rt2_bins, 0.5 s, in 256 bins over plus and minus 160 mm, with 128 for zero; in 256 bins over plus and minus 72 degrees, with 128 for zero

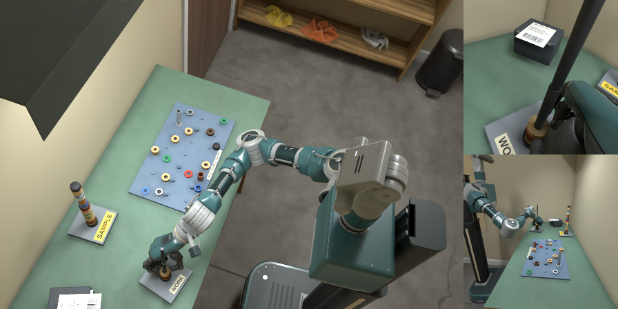R 488 127 56, -14 38 -91, 94 34 0, 22, tips 16 21 107, 17 72 108, 6 43 74, -10 40 65, -22 40 58. Camera 335 460 1332, 3 -52 -85, -97 -22 10

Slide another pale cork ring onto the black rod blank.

0 134 66 138 129 128 118 189 128 127 128 128 129 128 128 128 128 128 128 128 128 128 129
